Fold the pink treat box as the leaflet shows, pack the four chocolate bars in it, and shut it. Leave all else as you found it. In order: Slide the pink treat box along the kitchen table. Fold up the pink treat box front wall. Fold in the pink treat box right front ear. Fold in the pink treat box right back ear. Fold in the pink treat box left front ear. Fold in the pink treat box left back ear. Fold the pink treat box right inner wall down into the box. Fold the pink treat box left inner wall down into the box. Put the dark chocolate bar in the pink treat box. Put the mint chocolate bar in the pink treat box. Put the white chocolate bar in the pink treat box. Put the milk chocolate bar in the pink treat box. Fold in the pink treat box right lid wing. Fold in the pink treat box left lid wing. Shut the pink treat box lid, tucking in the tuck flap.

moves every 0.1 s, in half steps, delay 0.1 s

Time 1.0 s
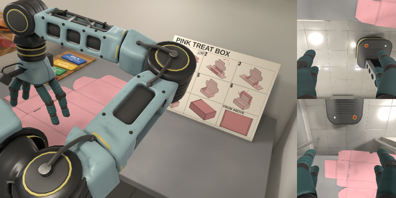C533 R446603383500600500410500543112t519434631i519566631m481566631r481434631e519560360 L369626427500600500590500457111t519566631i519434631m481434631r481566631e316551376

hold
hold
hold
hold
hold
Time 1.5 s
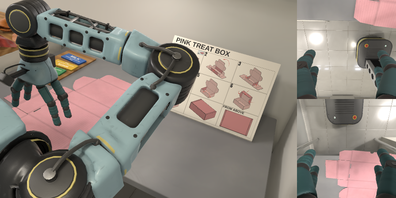C533 R446603383500600500410500544112t519434631i519566631m481566631r481434631e518560360 L369626427500600500590500457111t519566631i519434631m481434631r481566631e316551376

hold
L508500499501498496500
L527504498499492484500
L561506498495482466500
L601504498491470446500
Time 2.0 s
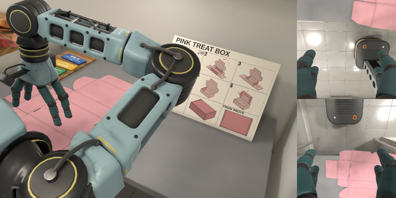C533 R446603383500600500410500544112t519434631i519566631m481566631r481434631e518560360 L373627427507600499591493460111t519566631i519434631m481434631r481566631e316552376

L643494502482456424500
L678472506472440404500
L706442514455426386500
L720404527435414374500
L718370546411404366500
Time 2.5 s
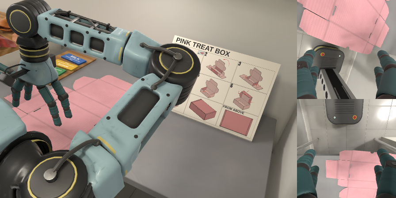C533 R446603383500600500410500544112t519434631i519566631m481566631r481434631e518560360 L409620429567574495575433505111t519566631i519434631m481434631r481566631e313567384

L700346567382400364500
L675344590354400368500e544628588
L651368608326404375500e569628594
L638416613304414388500e595618601
L636480599289424408500e616604602
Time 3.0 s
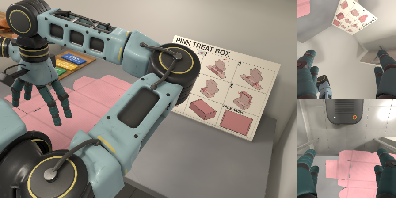C533 R446603383500600500410500544112t519434631i519566631m481566631r481434631e518560360 L445591446598500521480465592111t519566631i519434631m481434631r481566631e322591401

L634548575290432433500e630584597
L620608547306434470500e640560587
L594650515331436509500e634528575
L545664496368444553500e618496563
L477646500412460591500
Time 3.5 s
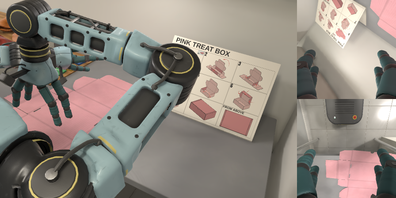C533 R447603383500600500410500544112t519434631i519566631m481566631r481434631e518560360 L465610459579532553443571541111t519566631i519434631m481434631r481566631e347602418

L415608507443484617500
L375562504457510620500
L362524487458528613500e522420521
L367492468455540596500e518420516
L381468456453546580500e514430511
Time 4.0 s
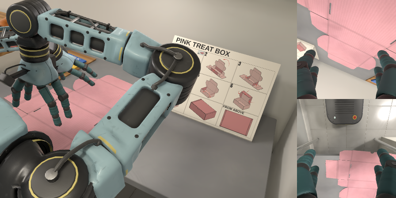C533 R446603383500600500410500544112t519434631i519566631m481566631r481434631e518560360 L444626458530590531406522527111t519566631i519434631m481434631r481566631e354589423

L398456453455548564500e511442508
Re500498500 L417454461460544547500e512454504
L437462471468538533500e510464503
L459472482476526522500
L476484489488516513500
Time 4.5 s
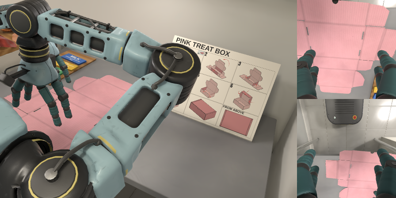C533 R446603383500600500410500544112t519434631i519566631m481566631r481434631e518560360 L426618451502600502414501551111t519566631i519434631m481434631r481566631e355580424

hold
L496496495498504503500
L500498497
hold
hold
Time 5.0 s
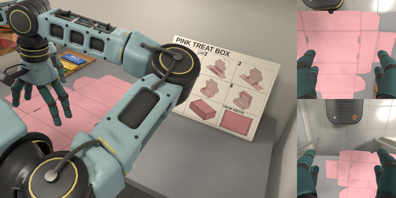C533 R446603383500600500410500544112t519434631i519566631m481566631r481434631e518560360 L425618450500600500415500553111t519566631i519434631m481434631r481566631e355579424

hold
hold
hold
L501498496
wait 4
R502498501499508504500
R504494511499526512500
R511488526496552525500e533532490
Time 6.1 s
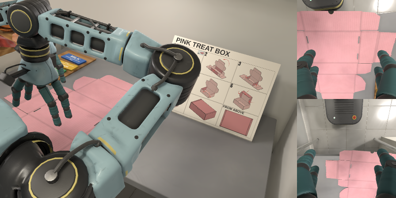C533 R446603384498600499412498548112t519434631i519566631m481566631r481434631e519561360 L425618450500600500415500553111t519566631i519434631m481434631r481566631e355579424

R522482541490584537500e553552480
R539480559483614550500e567570467 L502498497
R561480575473642557500e580582450
R590484587461664563500e581590435
R622492594447680568500e585598416
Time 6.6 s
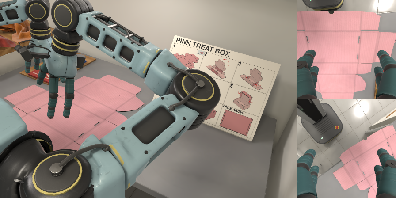C533 R454599396465594502475489596112t519434631i519566631m481566631r481434631e531573353 L425618450500600500415500553111t519566631i519434631m481434631r481566631e355579424

R652504594437690571500e577594403
R678518586427692571500e569588387
R696532569426686569500e559574381
R703542549425674567500e546560382
R696548529432656561500e535546386
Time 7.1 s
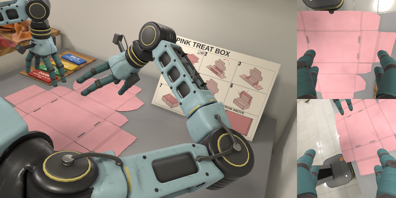C533 R488602413440575528577545546112t519434631i519566631m481566631r481434631e545590331 L426618450500600500415500553111t519566631i519434631m481434631r481566631e355579424

R678544513441634553500e524532401
R646538502453606542500e516518422
R606528495467576530500e509510444
R565518493480546517500
R531508496490524507500
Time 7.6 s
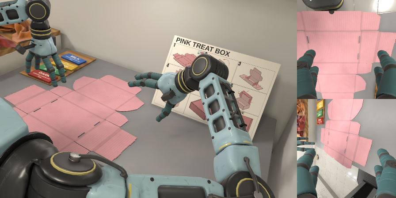C533 R516609414445569547566570473112t519434631i519566631m481566631r481434631e548594316 L426618450500600500415500553111t519566631i519434631m481434631r481566631e355579424

hold
hold
hold
R500498497500500500500
hold
hold
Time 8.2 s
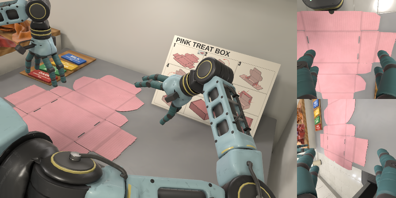C533 R517609414446569548564571469112t519434631i519566631m481566631r481434631e549594315 L426618450500600500415500553111t519566631i519434631m481434631r481566631e355579424

hold
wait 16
R504528518512502524500 L521534496
R508558539522504547500 L542570494
R517584555531508566500 L559600491500498500500
R522594561535510574500 L562610491
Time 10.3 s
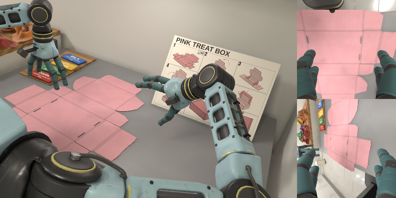C533 R518615419435553554548584476112t519434631i519566631m481566631r481434631e547601314 L431626449500600500415500553111t519566631i519434631m481434631r481566631e359582425

R523598562537512575500 L545608494
R520594557536512572500 L525604494
R512570541526510552500 L510600497
R505542524 L502592497
L500564497
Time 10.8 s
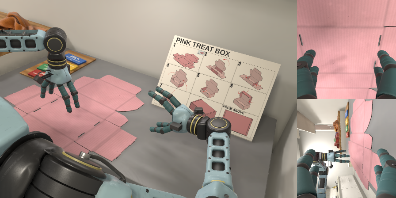C533 R521630429424512564510599492112t519434631i519566631m481566631r481434631e538618321 L437645449500600499415500552111t519566631i519434631m481434631r481566631e364591425

L497536498
L497514498
L498504499
hold
hold
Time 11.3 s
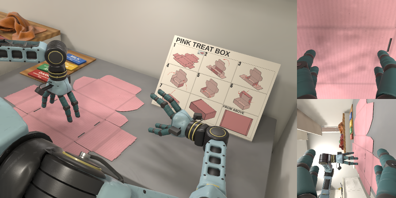C533 R521631430425509565507600494112t519434631i519566631m481566631r481434631e537619322 L437652449500600500415500553111t519566631i519434631m481434631r481566631e364593425

hold
hold
R498496496 L498498499
R496496495 L497498500
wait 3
R498498499
hold
hold
L498508499
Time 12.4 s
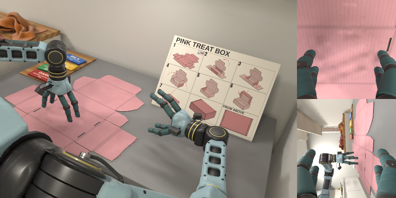C533 R521631430425509565507600494112t519434631i519566631m481566631r481434631e537619321 L436652449500600500415500552111t519566631i519434631m481434631r481566631e364593425

L496518499
L496524499
L497524500
L498524499
L498522499
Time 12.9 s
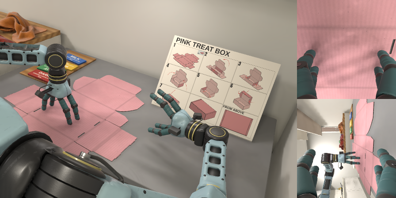C533 R521631430425509565507600494112t519434631i519566631m481566631r481434631e537619321 L436656449500600500415500553111t519566631i519434631m481434631r481566631e364594425

hold
L498508499
hold
hold
Rt500512500i500488500m500488500r500512500 L498510499
L499514494500498500500e500498500
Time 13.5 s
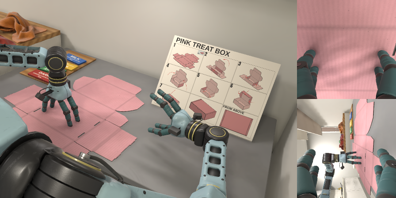C533 R521631430425509565507600494112t519436631i519564631m481564631r481436631e537619322 L436657449500600500415500553111t519567631i519434631m481434631r481567631e364595424

Rt500511500i500489500m500489500r500511500 L499514472500496500500
R498502499t500509499i500490499m500490499r500510499 L500514443500494500500
R500516497t500507500i500490501m500490501r500510501 L501514418499494502500t500498501r500498501
R501534496t500503500i500497500m500497500r500503500 L502512404499494502500
R502548494t500507501i500490501m500490501r500511501 L506512402499494502500t501496502r500496502
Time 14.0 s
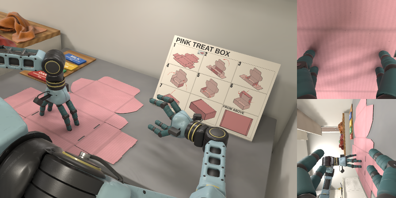C533 R521634429425509565507600494081t519451631i519548632m481548632r481452632e537620322 L437657438501600501413500549111t518568630i519433631m481433631r481568630e362595424

R502550494t500518499i500474498m500474498r500526498 L515512404499494502500
R501538496t500505500i500494500m500494500r500506500 L523512405499494502500t501495502i500502501m500501501r500495502
Rt500495499i500506499m500507499r500493499 L534514408499494502500
Ri500515499m500515499 L543514412499494502500t501495502m500502501r500494502
L551514416t501494502e559516504
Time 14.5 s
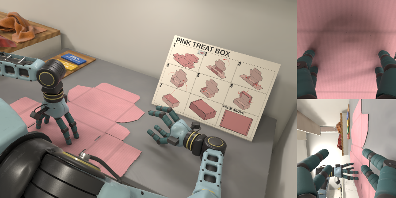C533 R521640429425509565507600494072t519455631i519543632m481544632r481457632e535622323 L442657422500600501411500545111t518568631i519432630m481433631r481568631e365597424

L554514418499496502500i500503502e565512503
R501500498i500502500 L553514422i500504502m500503501r500494502
L539514442
L522514464t500494502r500494502
Li500505501r500493502
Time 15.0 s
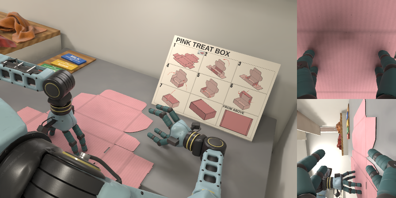C533 R522640428425509565507600494080t519452631i519548631m481548631r481452631e535622323 L450657410500600501410500544111t519567631i519432631m481433631r481567630e375598425

L503514490499500502500t500494502
Lt500494502i500505502m500503501r500493503
Lm500503501r500493503
Lm500503501
Lt500494502r500492503
R500500500
L499514494
Lr500491503
Lt500494502
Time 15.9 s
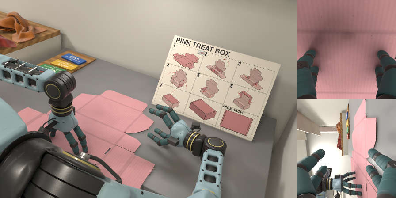C533 R522640429425509565507600494080t519452631i519548631m481548631r481452631e535622323 L451657409500600501410500543111t519565631i519434631m481434631r481567631e376598425

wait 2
R499502504 L499514492510502497500r500491503
R498506509 L497516490522502491500t500495502
R497510510 L497518490530502487500r500491504
R496512512 L497518490532502487500
R496512512 L497520490532500487500t500496503i500503501m500502502
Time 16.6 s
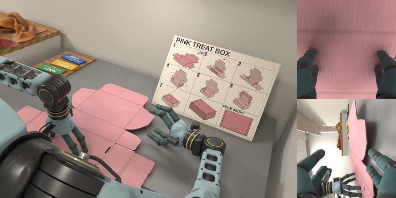C533 R521641430425509565507600494080t519452631i519548631m481548631r481452631e534622325 L450657409507599514410500543111t519565631i519434631m481434631r481566631e374598425

R494512515 L497520490531500486500
R472510521 L498520493523502490500t501496502
R446506532 Lm500502501r500491503
R427502538500500500500 Lt501496501
R417500541
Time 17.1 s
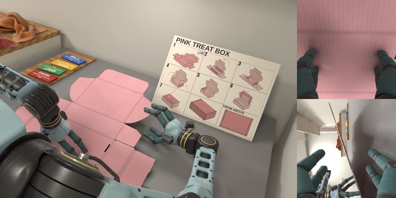C533 R515643435425509565507600494080t519452631i519548631m481548631r481452631e531624328 L450657408514595529410500543111t519566632i519434631m481434632r481566632e374599425

R416500539e483512520 Lm500502500r500491502
R418498539e483508522 L502518501498502503500t501496501
R442496534 L506516509491502506500
R471494528 L510516517483502510500
R495494524 L515514526476500512500t500497501i500503501m500502501
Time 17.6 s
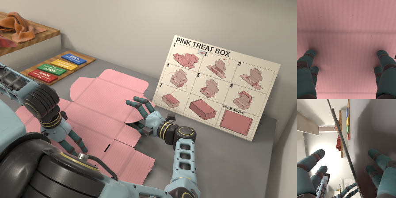C533 R501642442425509565507600494080t519452631i519548631m481548631r481452631e528625333 L450657409512596525410500544111t519565631i519434631m481434631r481566631e374598425

R506494522 L518514533475500514500r500492503
R510494523 L520516540476500512500t499497501
R512494524 L519516542474500511500
R512492524 L518518543474500511500
R510490520501500498500m500498501 L518518543476500512500
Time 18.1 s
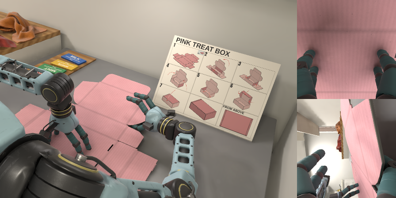C533 R503641446425509565507600495080t519452631i519548631m481551630r481452631e526623338 L453657413504600508410500544111t520565631i519434631m481434631r481565631e377598425

R499472502509496492500m500496501 L512518534482500507500t498498500r500494502
R484452481519490484500
R469436454536482472500m500493501 Lt498498500
R459434434549476464500m500493501 Lt498498501r500495502
R454442421558470459500m500492501 L499516504500500500500
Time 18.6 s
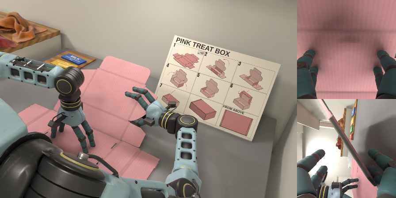C533 R500632442421508561520597512080t519452631i519548631m481552631r481452631e530623334 L455657417500600501410500544111t519565631i519433631m481433631r481565631e379598425

R453454412564468458500m500492501e523504445 L498516503503500500500t498499501i500504502m500503501
R452466407568468459500m500492501 L496512499523500490500r500496502
R451480401570468460500m500492501 L492510494546500479500t499499501e476494502
R451496398570472463500m500492501 L490508490568500469500i500505502
R451512398570478463500m500493501 L489508484580500463500m500501501r500499500
